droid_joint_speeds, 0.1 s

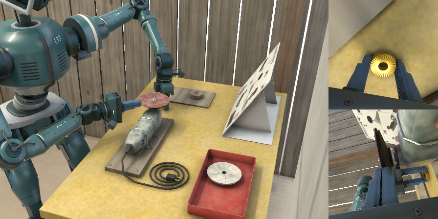R joints 46 6 -91 104 -34 -27 -11, 322 252 128, 34 94 0, 0 0 -100, 0. L joints 36 105 -68 121 -96 57 84, 262 460 15, 0 -1 -100, 89 -45 0, 38. Torso joints 360. Base. Camera 1330 -626 858, -61 62 -49, 71 70 0

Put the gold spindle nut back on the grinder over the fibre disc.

[0.00, 0.00, 0.00, 0.00, 0.00, 0.00, 0.00, 0.86, 0.00, 0.00, 0.00, 0.00, 0.00, 0.00, 0.00, 1.00, 0.000, 0.000, 0.000, 0.00]
